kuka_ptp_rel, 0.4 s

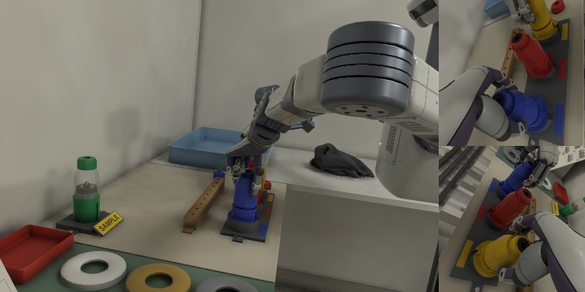R joints 87 60 -89 118 103 -56 -26, 450 -146 893, 0 0 -100, 19 98 0, 51, tips 15 13 124, 24 80 125, 6 79 125, -10 41 57, -22 41 52. L joints 112 49 -117 126 77 -40 29, 451 93 892, 0 2 -100, -59 81 1, 52, tips 15 -13 124, 24 -79 125, 6 -80 126, -10 -41 57, -22 -41 52. Torso joints 600. Camera 374 938 1171, 17 -96 -21, -98 -20 9

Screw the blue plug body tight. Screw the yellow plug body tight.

R: PTP_REL {A1 1.95, A2 1.54, A3 -2.96, A4 10.26, A5 -28.34, A6 -0.38, A7 47.65}
R: GRIP(34.7)
R: SET_thumb({thumb_x 1.9, thumb_y 25.9, thumb_z -8.2})
R: SET_index({index_x -1.5, index_y -14.0, index_z -2.6})
R: SET_middle({middle_x -0.9, middle_y -12.4, middle_z -3.9})
L: PTP_REL {A1 -13.99, A2 0.50, A3 15.55, A4 -10.72, A5 28.02, A6 -10.50, A7 -53.04}
L: GRIP(35.4)
L: SET_thumb({thumb_x 2.0, thumb_y -20.6, thumb_z -6.0})
L: SET_index({index_x -1.5, index_y 9.6, index_z -2.6})
L: SET_middle({middle_x 0.1, middle_y 9.5, middle_z -3.6})
L: SET_ring({ring_x 0.2, ring_y -1.0, ring_z 0.0})
SET_torso({t1 1.7})
